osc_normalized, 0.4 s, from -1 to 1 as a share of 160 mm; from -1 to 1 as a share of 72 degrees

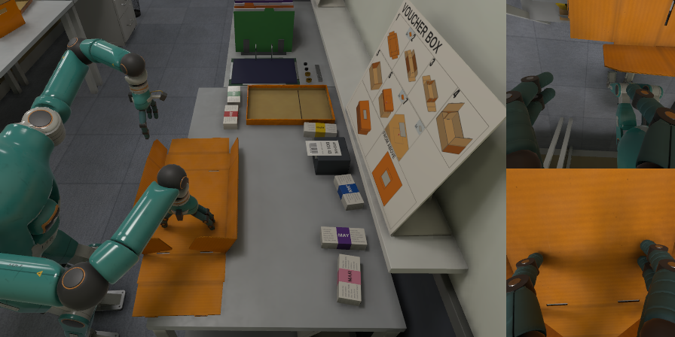R 561 0 18, 1 12 -99, 100 2 1, 126, tips 0 -73 145, 12 71 147, -12 72 147. L 384 364 108, -1 0 -100, 3 -100 0, 95, tips 0 57 145, 12 -56 146, -12 -56 146. Base. Camera 772 -595 871, -1 70 -72, 100 1 -1

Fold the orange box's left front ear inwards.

[-0.002, 0.004, -0.054, 0.000, 0.000, 0.000, -0.99, 0.000, 0.000, 0.000, 0.000, 0.000, 0.000, 0.000, 0.000, 0.000, 0.009, -0.010, -0.144, 0.000, 0.000, 0.000, -0.52, 0.000, 0.000, 0.000, 0.000, 0.000, 0.000, 0.000, 0.000, 0.000, 0.000, 0.000, 0.000]
